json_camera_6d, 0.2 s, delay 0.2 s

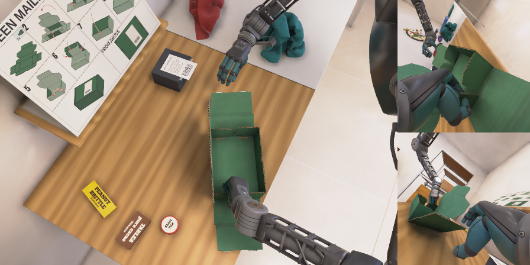R 109 -182 1228, -34 85 39, -38 26 -89, 59, tips 15 10 124, 21 83 126, 4 84 126, -13 84 122. L 92 200 1119, -39 35 85, -19 87 -45, 0, tips 21 -35 106, 20 -48 108, 7 -45 62, -10 -43 55. Base. Camera 1138, -4 -42 -91
{"right": {"position": [0.109, -0.182, 1.228], "rotation": [0.861, 0.451, -0.237, -0.379, 0.257, -0.889], "gripper": 0.059, "thumb": [0.015, 0.010, 0.124], "index": [0.021, 0.083, 0.126], "middle": [0.004, 0.084, 0.126], "ring": [-0.013, 0.084, 0.122]}, "left": {"position": [0.092, 0.200, 1.119], "rotation": [0.900, 0.338, 0.275, -0.192, 0.874, -0.447], "gripper": 0.000, "thumb": [0.021, -0.035, 0.106], "index": [0.020, -0.048, 0.108], "middle": [0.007, -0.045, 0.062], "ring": [-0.010, -0.043, 0.055]}, "base": [0.000, 0.000, 0.000]}

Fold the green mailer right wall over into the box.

{"right": {"position": [0.112, -0.161, 1.252], "rotation": [0.860, 0.453, -0.234, -0.362, 0.220, -0.906], "gripper": 0.059, "thumb": [0.015, 0.009, 0.124], "index": [0.021, 0.084, 0.125], "middle": [0.004, 0.084, 0.126], "ring": [-0.013, 0.084, 0.122]}, "left": {"position": [0.092, 0.201, 1.119], "rotation": [0.899, 0.339, 0.276, -0.192, 0.874, -0.447], "gripper": 0.000, "thumb": [0.023, -0.050, 0.096], "index": [0.024, -0.033, 0.097], "middle": [0.006, -0.045, 0.063], "ring": [-0.010, -0.043, 0.055]}, "base": [0.000, 0.000, 0.000]}
